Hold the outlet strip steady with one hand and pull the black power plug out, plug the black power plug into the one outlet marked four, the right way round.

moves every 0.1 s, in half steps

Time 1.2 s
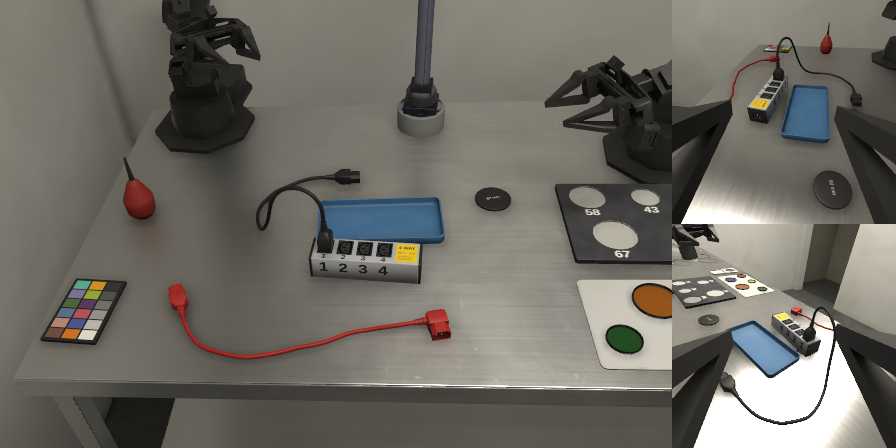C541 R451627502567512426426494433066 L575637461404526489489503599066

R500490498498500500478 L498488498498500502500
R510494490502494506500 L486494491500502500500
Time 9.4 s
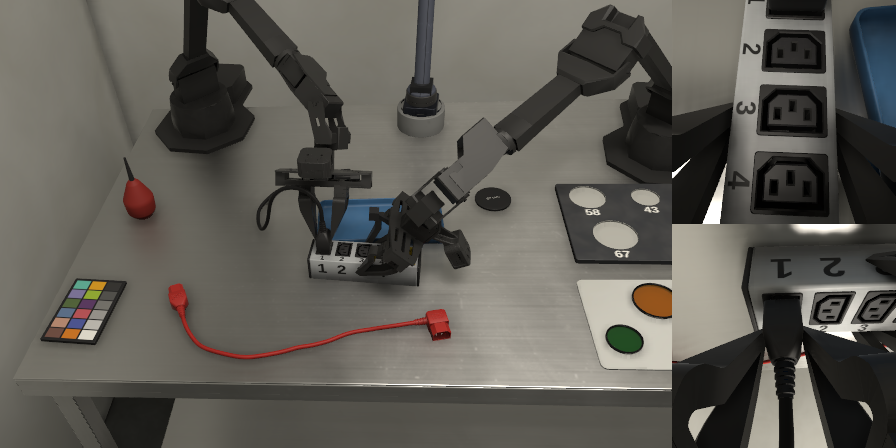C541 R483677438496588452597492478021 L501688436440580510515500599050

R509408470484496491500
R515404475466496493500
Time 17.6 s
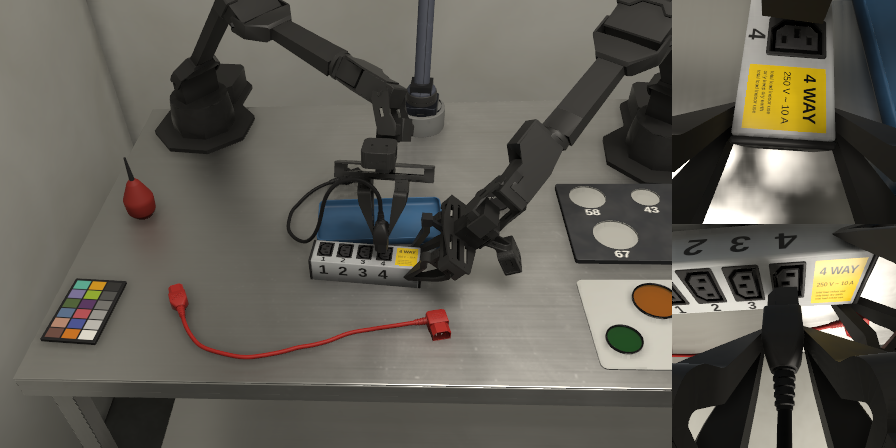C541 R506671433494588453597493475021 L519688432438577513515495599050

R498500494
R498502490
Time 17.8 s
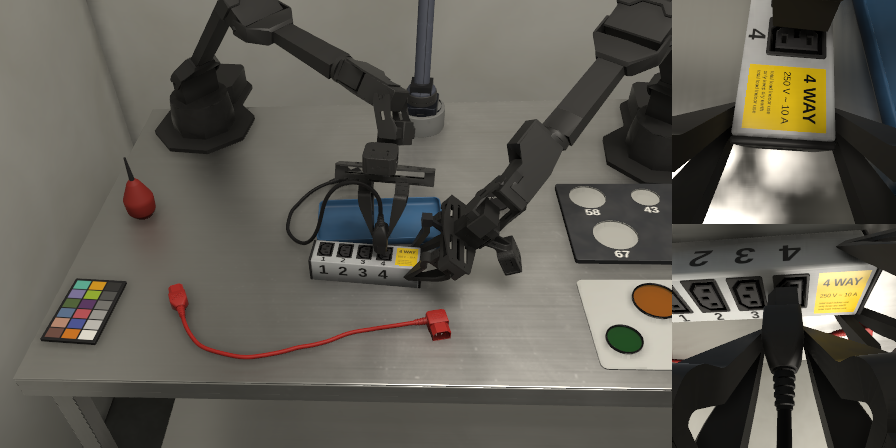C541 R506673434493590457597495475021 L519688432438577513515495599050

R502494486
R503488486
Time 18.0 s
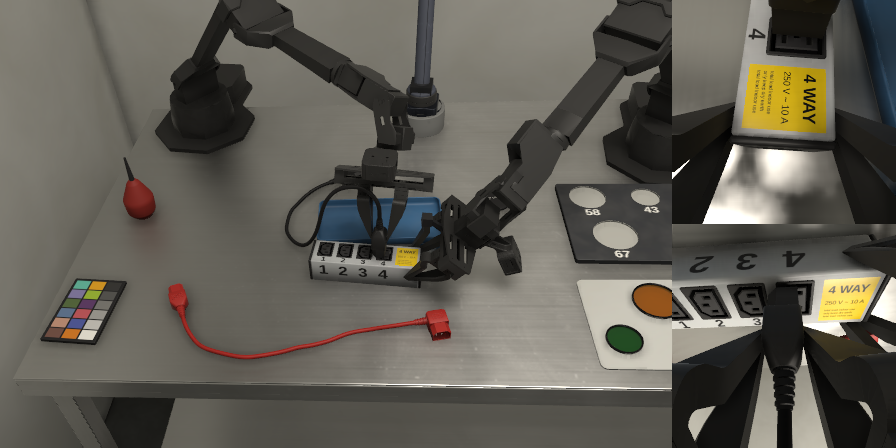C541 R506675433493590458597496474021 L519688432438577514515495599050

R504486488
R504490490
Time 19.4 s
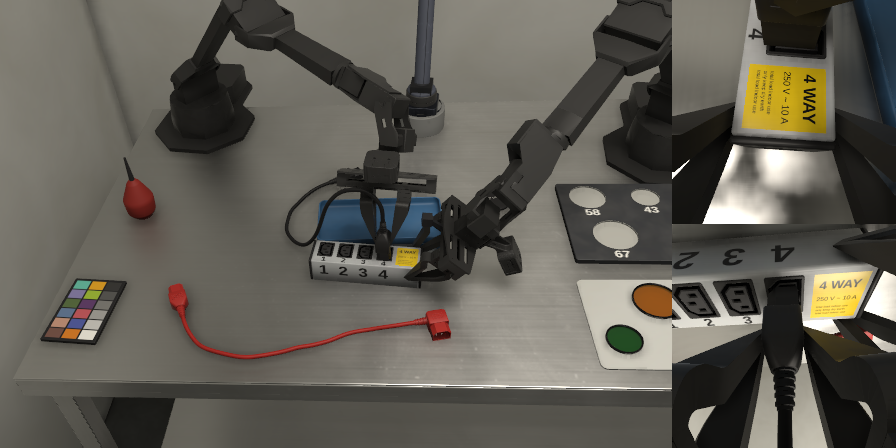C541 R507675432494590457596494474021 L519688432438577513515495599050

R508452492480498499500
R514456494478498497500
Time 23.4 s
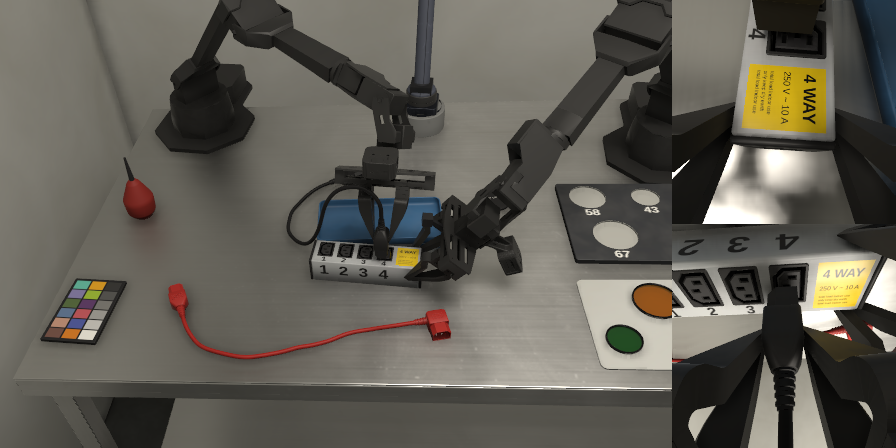C541 R507673432495590456597494476021 L519688432438577513515495599050

R512458498492498492500
hold
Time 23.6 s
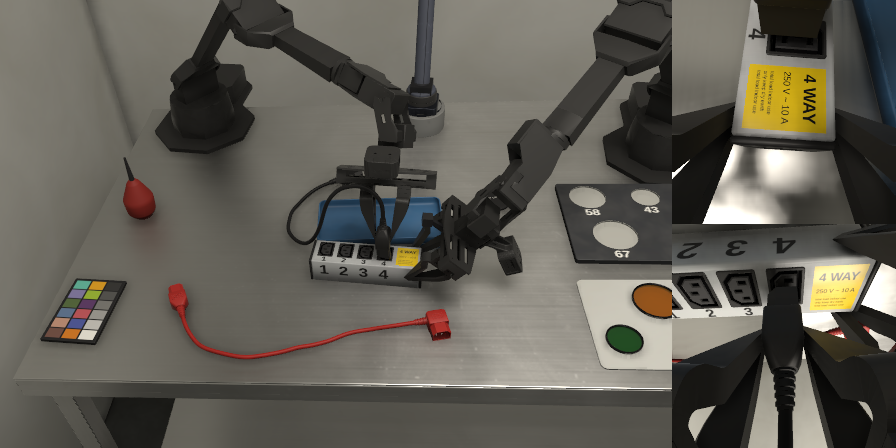C541 R507673432495589456597494476021 L519688432438577513515495599050

hold
R506458498492500494500
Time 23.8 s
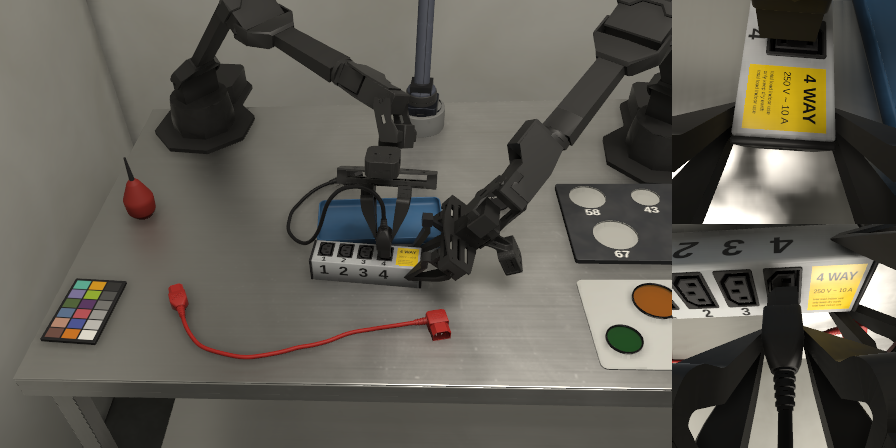C541 R508673432496589455597493477021 L519688432438577513515495599050

R506462504
R504468508494500494500
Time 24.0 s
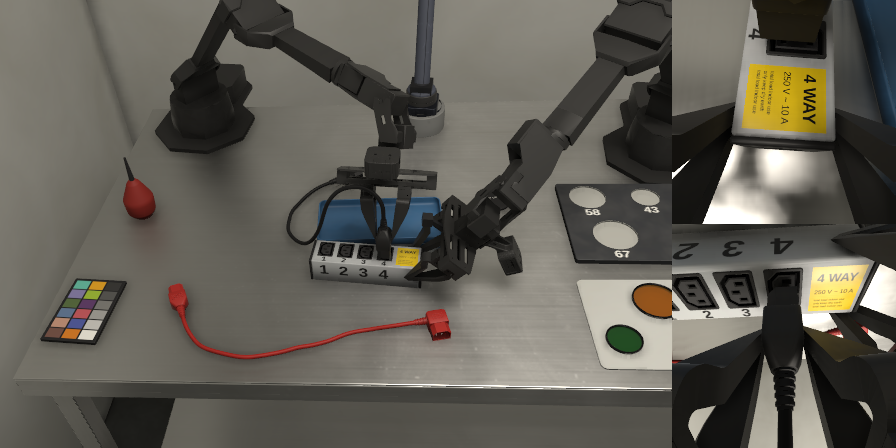C541 R507674432495589455597493476021 L519688432438577513515495599050

R508472510
R510472508496498494500
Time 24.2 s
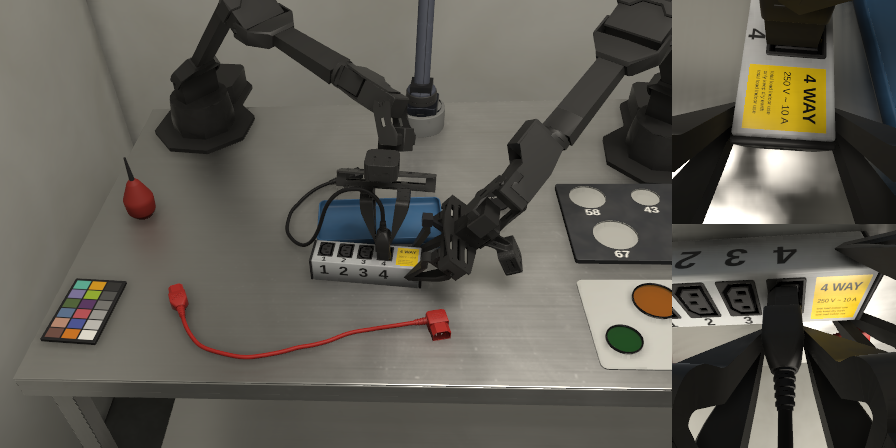C541 R507675432495589455597493476021 L519688432438577513515495599050

R510474506
R510476506496498496500
hold
R510480506
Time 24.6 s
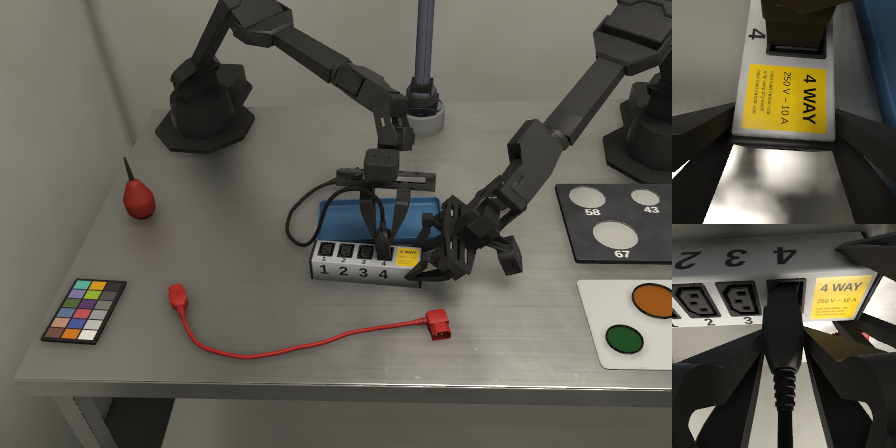C541 R507675433495589455597493477021 L519688432438577513515495599050

R510486506
R512492506
R514500505500500496500
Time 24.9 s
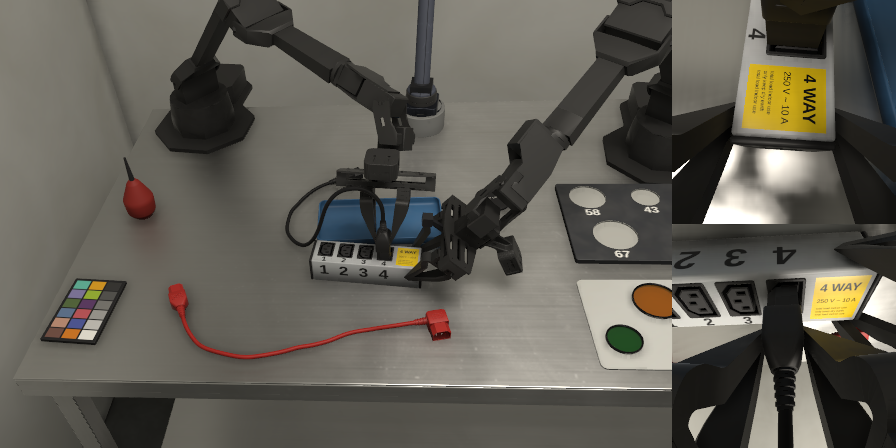C541 R507675432496589454597493477021 L519688432438577513515495599050

R514506507
R512508508
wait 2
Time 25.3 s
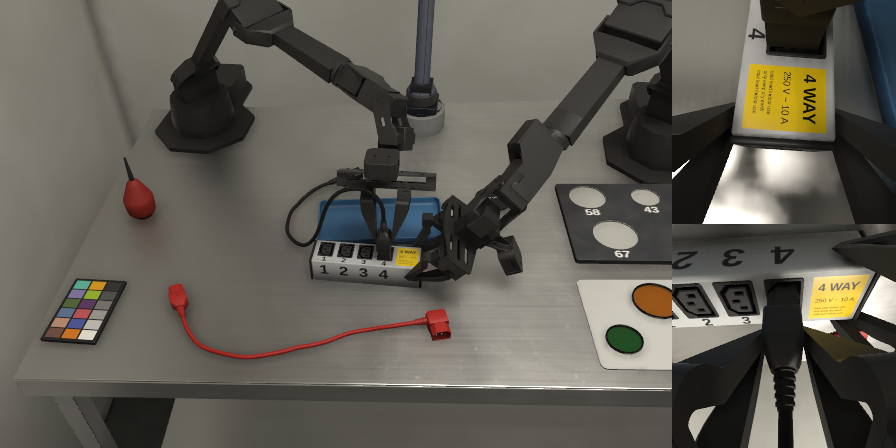C541 R507675432496589454597492476021 L519688432438577513515495599050

R512472506498498496500
R510444502496498496500
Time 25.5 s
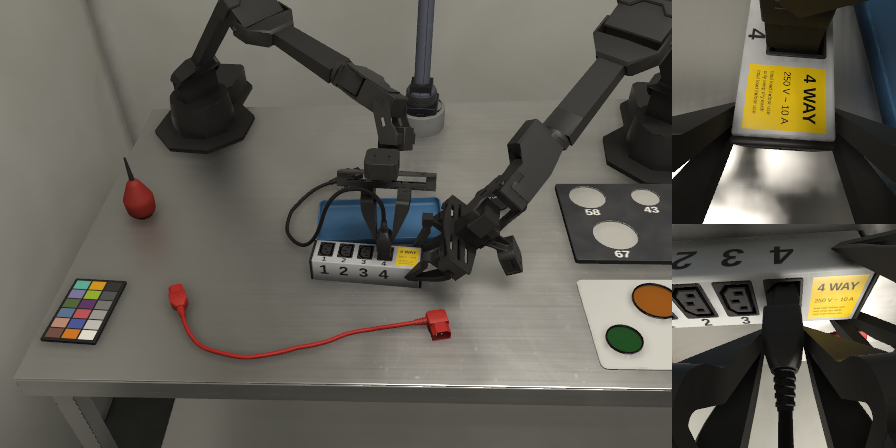C541 R507675432496589454597492476021 L519688432438577513515495599050

R502442492496502498500
R495444482496504498500
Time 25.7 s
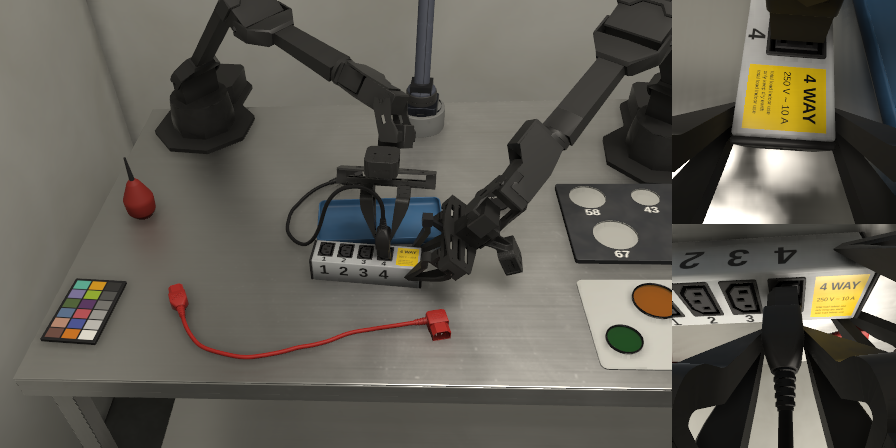C541 R507673433495589455597494476021 L519688432438577513515495599050

R501450484494502496500
R510460492492500494500
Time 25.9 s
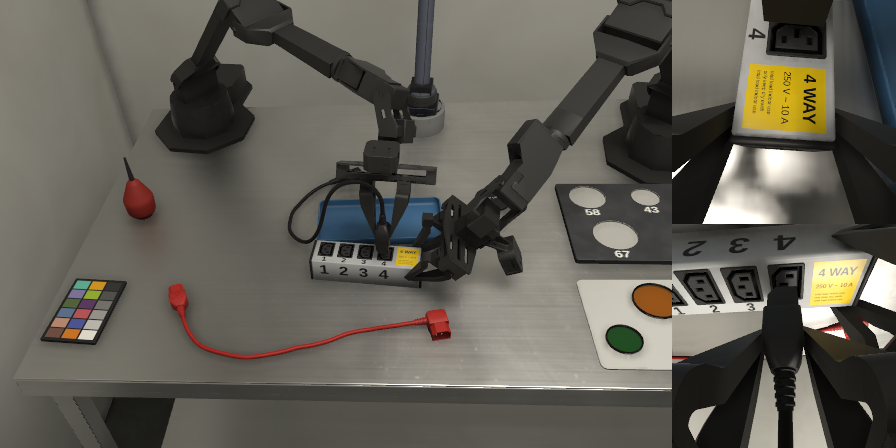C541 R507671432494589455597494475021 L519688432438577513515495599050

R512466496
hold
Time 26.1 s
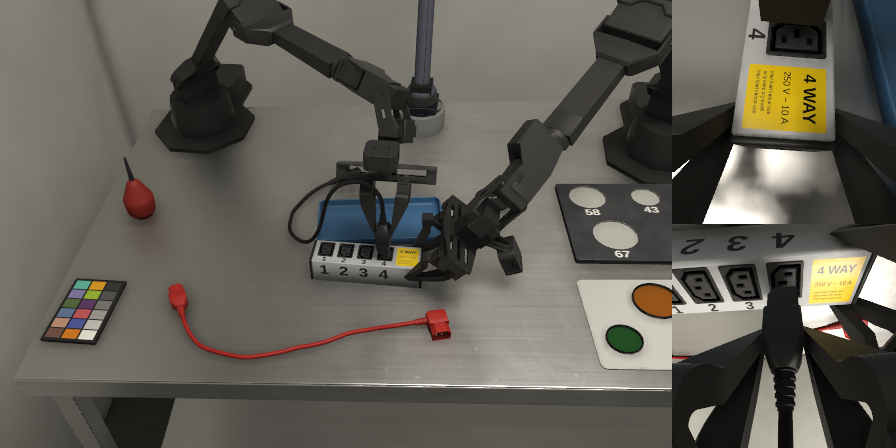C541 R507671432495589455597493475021 L519688432438577513515495599050

hold
hold
R512470502494498494500
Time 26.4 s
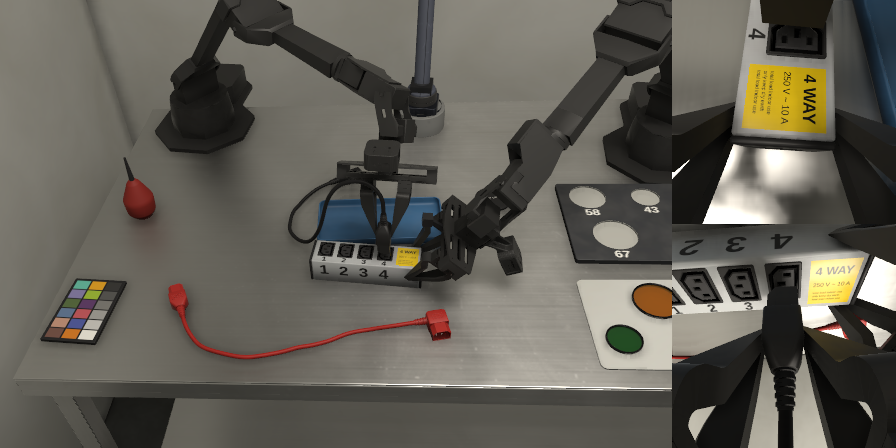C541 R507671432495589454597493475021 L519688432438577513515495599050

R512474506
R512488508496496494500
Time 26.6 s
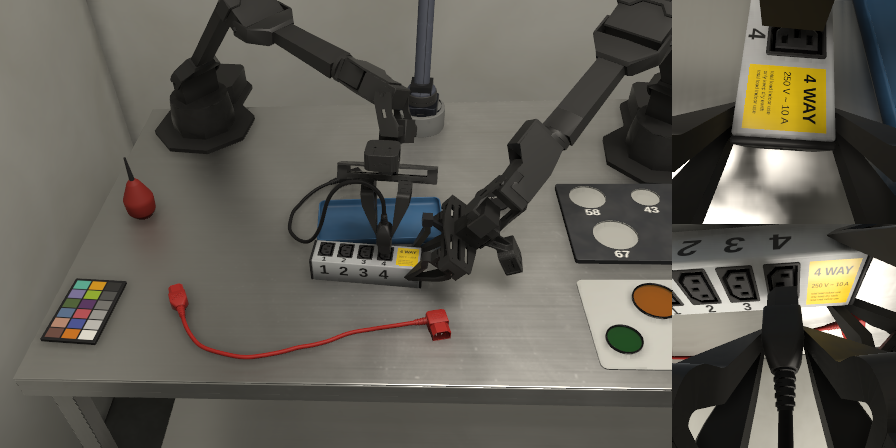C541 R508672432495589454597493475021 L519688432438577513515495599050

R510494508496498496500
R508490504496498496500
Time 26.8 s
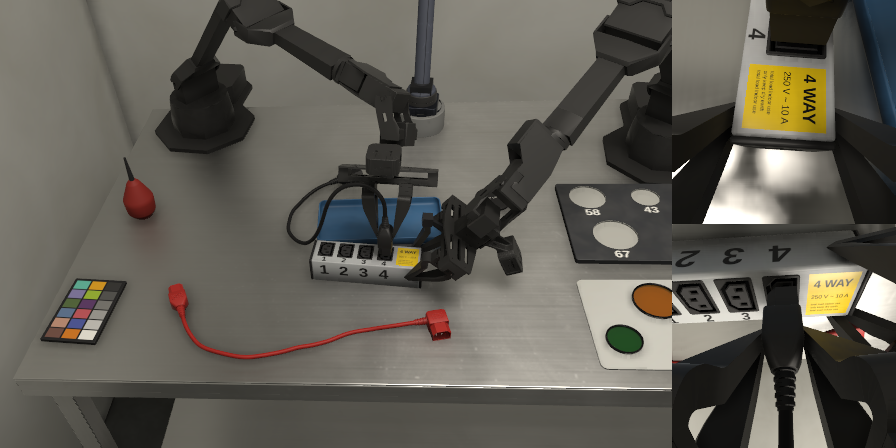C541 R508674433496589455597493476021 L519688432438577513515495599050

R508486500
R506484498
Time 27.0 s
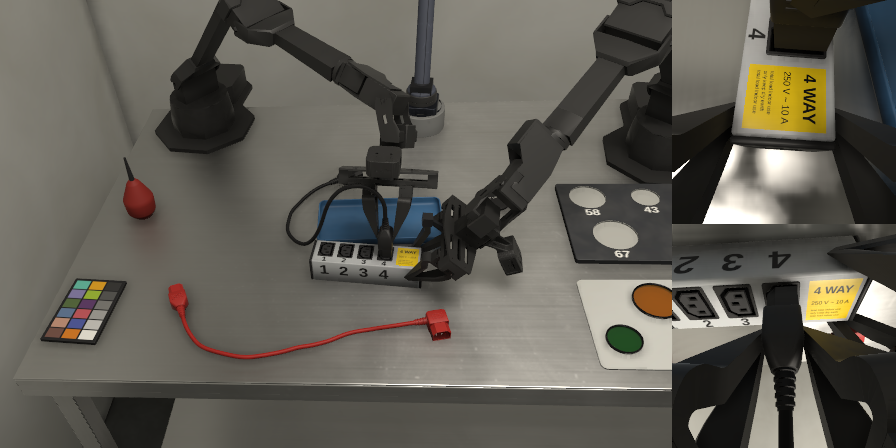C541 R508674433496589455597492476021 L519688432438577513515495599050

R506486498
R506490500
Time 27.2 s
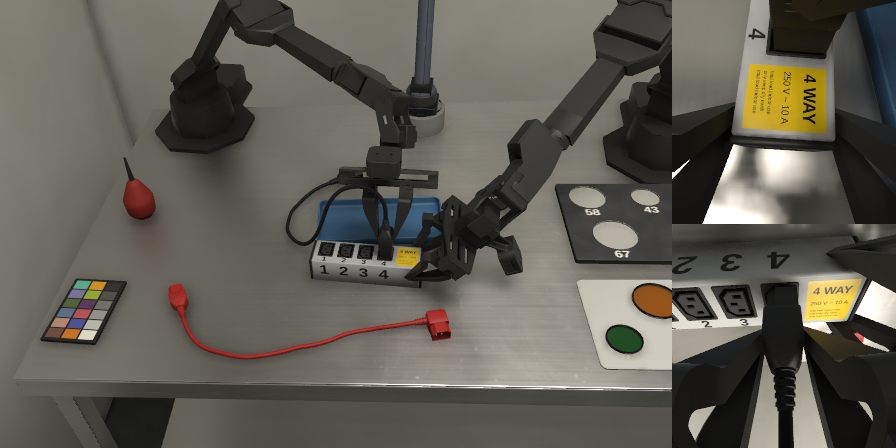C541 R508675433496589455597492476021 L519688432438577513515495599050

R506496500498500498500
R506502502
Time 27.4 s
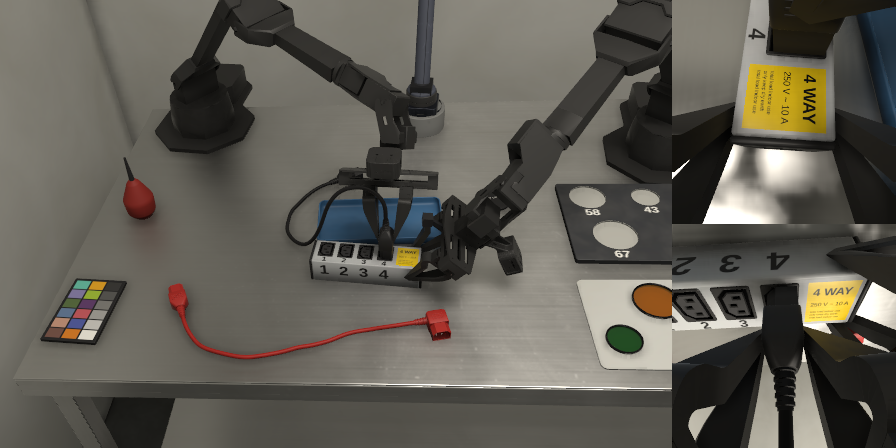C541 R508675433496589454597492477021 L519688432438577513515495599050

R506510504500500498500
R506512504
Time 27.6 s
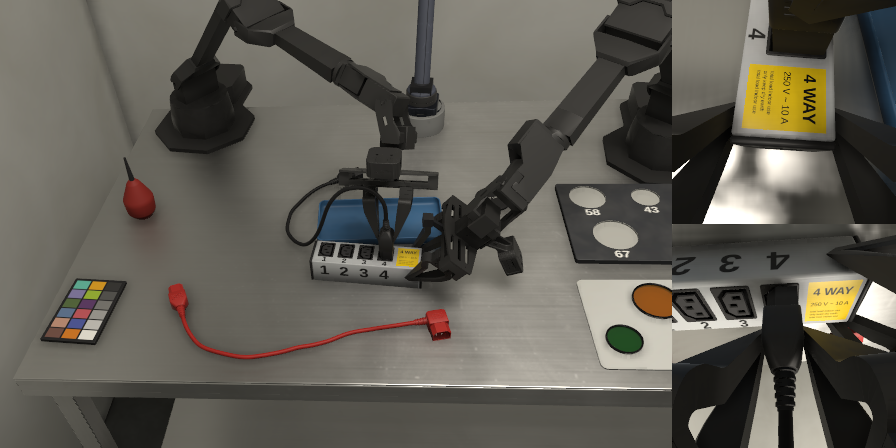C541 R508675433496589454597492477021 L519688432438577513515495599050

R506512506
hold
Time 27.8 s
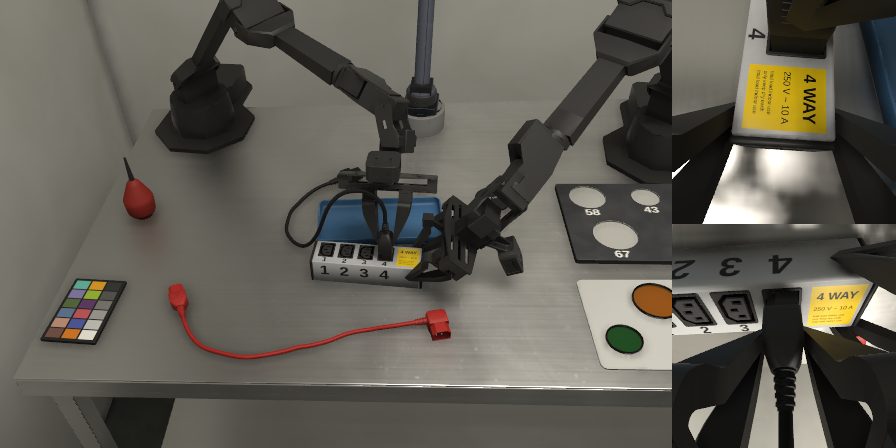C541 R508676433496589454597492476021 L520688432438577513515495599050

hold
R503534518512504500500 L494480494496500504500
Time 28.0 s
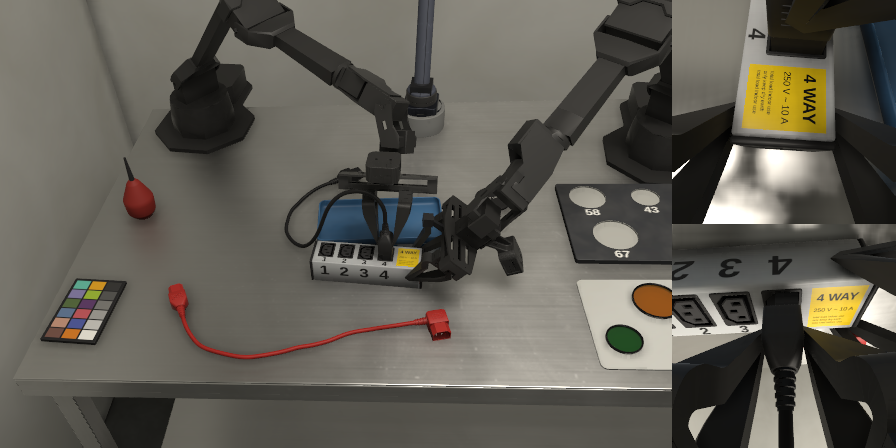C541 R508676433496589454597492476021 L520688432438577513515495599050

R497568526522508499500 L498498496496500502500
R495588532534508501500 L498502496496500500500
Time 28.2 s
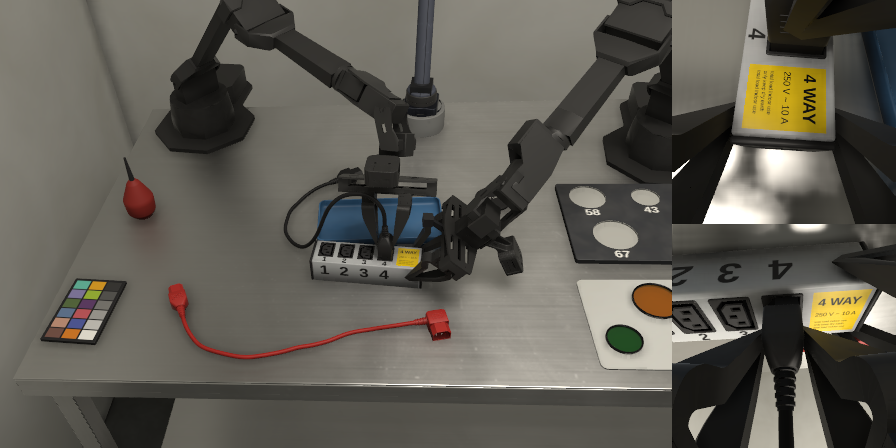C541 R508678433497590456596491475021 L519688432438577513515495599050

R495598540540508501500
R502598548528506503500
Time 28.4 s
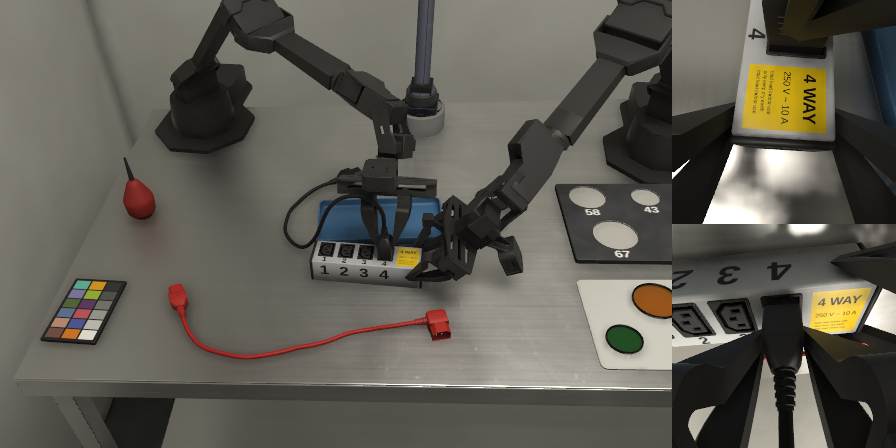C541 R508678433498592460596490473021 L519688432438577513515495599050

R506596554514506505500
R502598548520504507500
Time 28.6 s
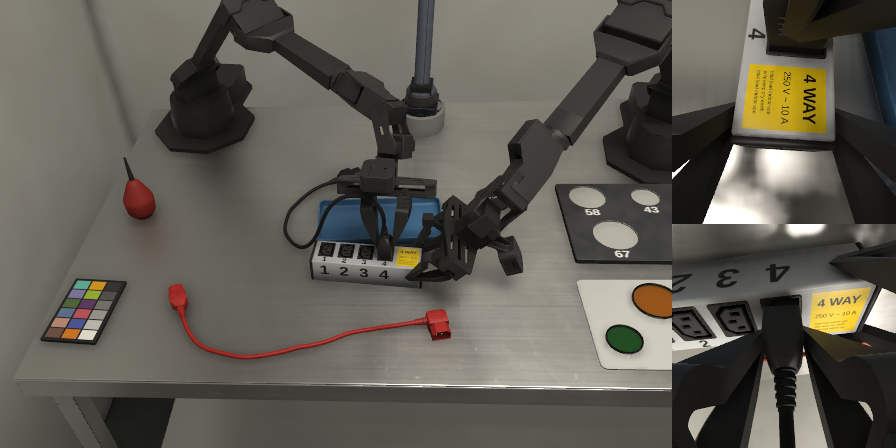C541 R508678433498591458595489472021 L519688432438577513515495599050

R497600542530500509500
R502592546524500509500
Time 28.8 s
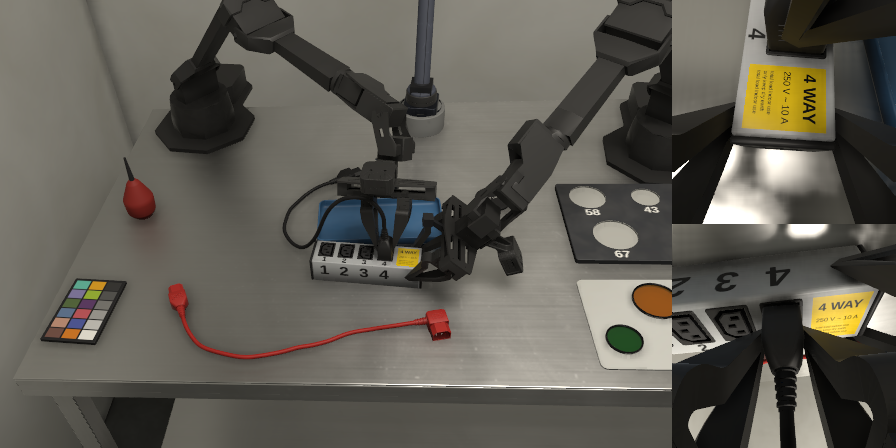C541 R508679433498592460595490472021 L519688432438577513515495599050

R506586552514500509500
R502588544520502509500
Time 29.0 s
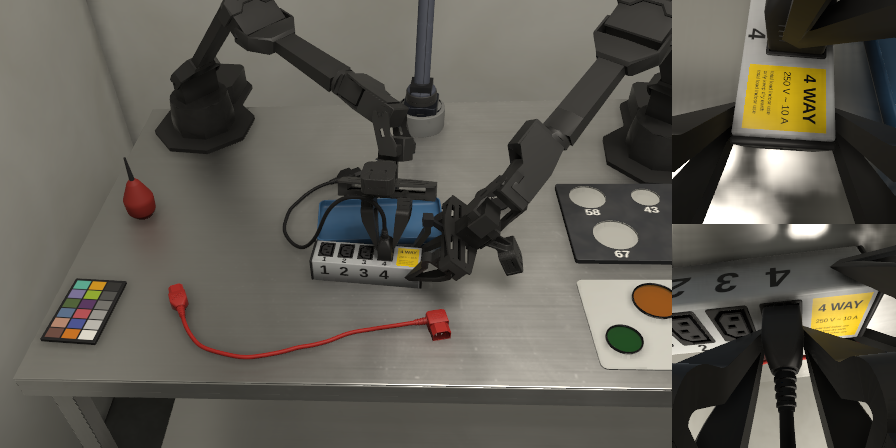C541 R508679433497591459595490472021 L519688432438577513515495599050

R497592538528500509500
R501588542524500507500
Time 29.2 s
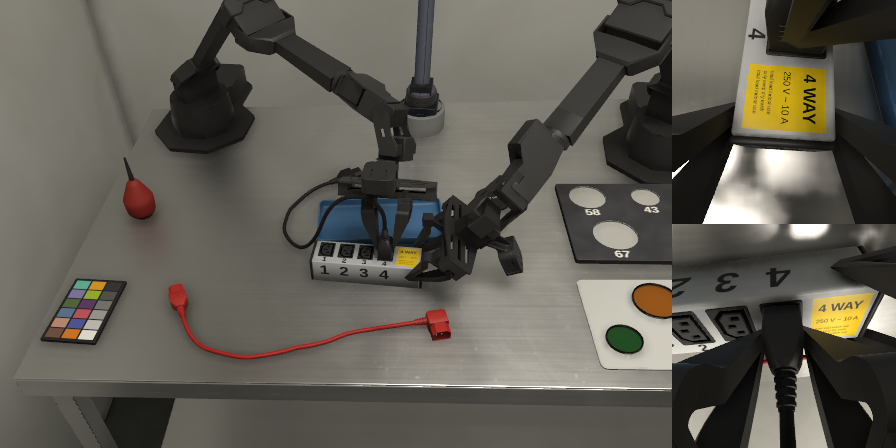C541 R508679433497592460596491472021 L519688432438577513515495599050

R506584546514500507500
R499588542518502507500
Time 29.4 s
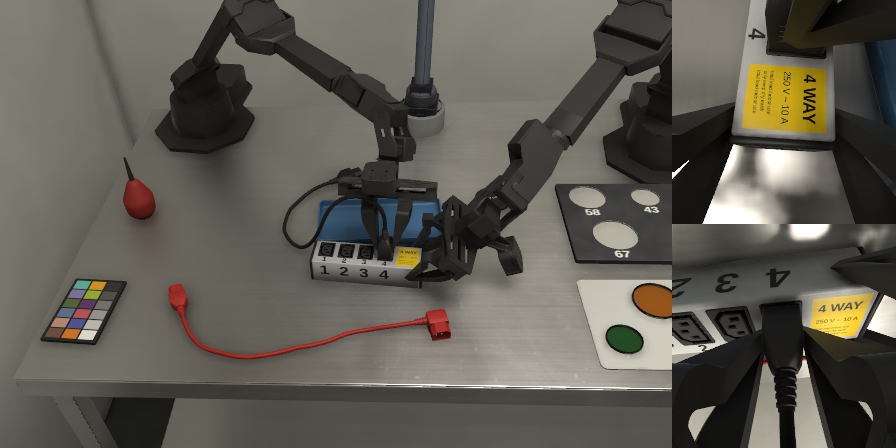C541 R508679433497591459595490472021 L519688432438577513515495599050

R495590538528500507500
R499586542522500507500
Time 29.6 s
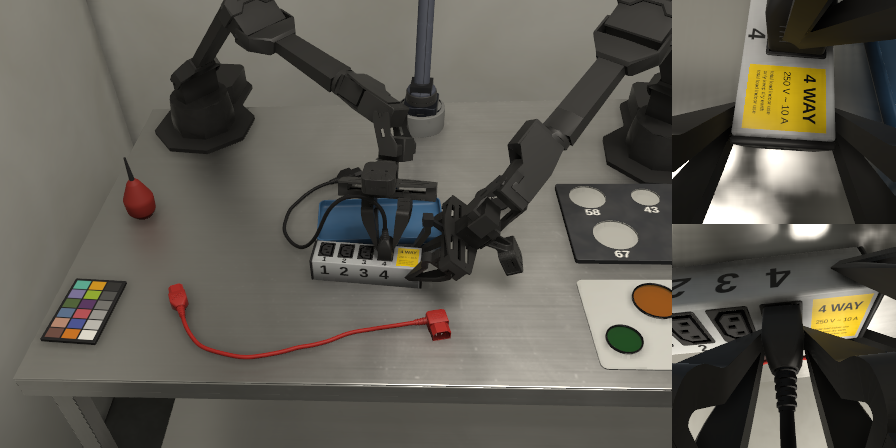C541 R508679433498592460596490472021 L519688432438577513515495599050

R504584548512502508500
R498586546514502507500
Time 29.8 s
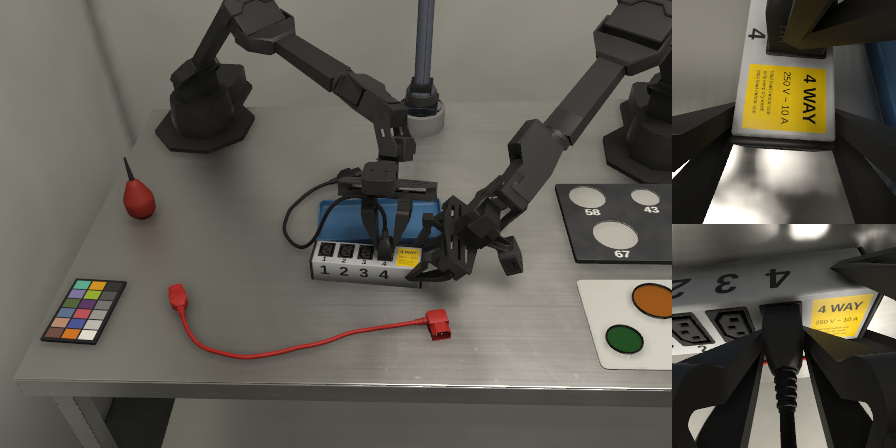C541 R508679433497591459595490471021 L519688432438577513515495599050

R491580536518502507500 L500504496
R493530516512498508500 L506518498496502496500
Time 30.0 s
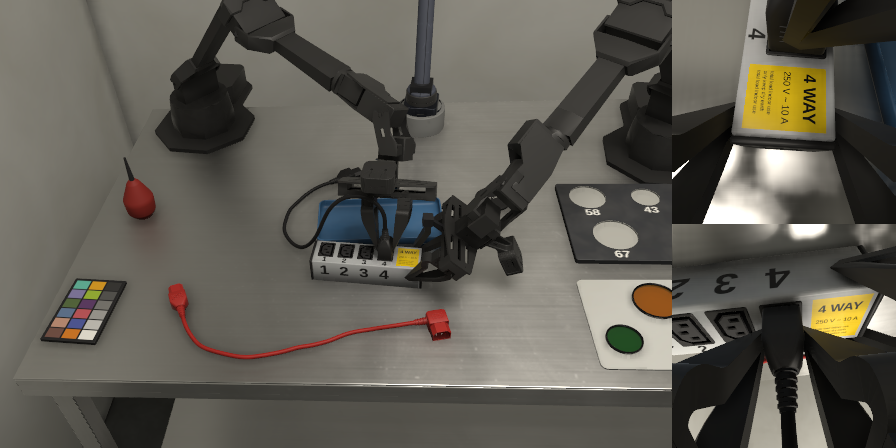C541 R508679433498591458595490472021 L519688432438577513515495599050

R494476494498496504500 L514532502498504492500
R496448486490496504500 L518538501498504490500
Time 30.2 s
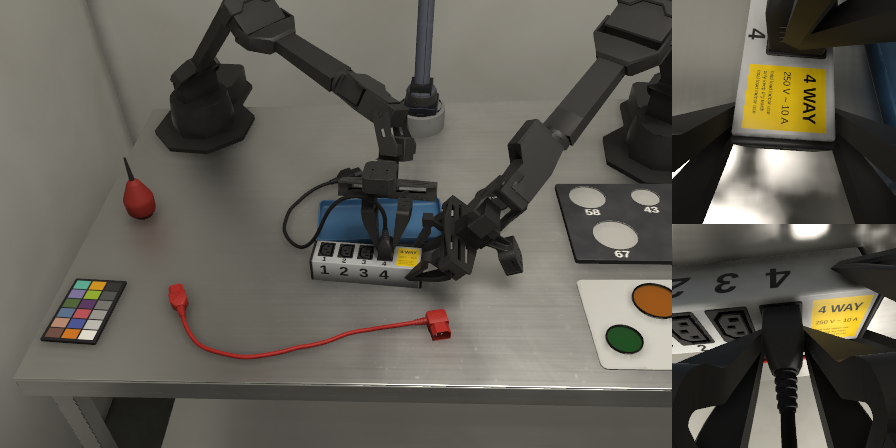C541 R508679433497591459596491473021 L519688432438577513515495599050

R495434480486496502500 L520542501
R497448484488496500500 L514530498498502492500
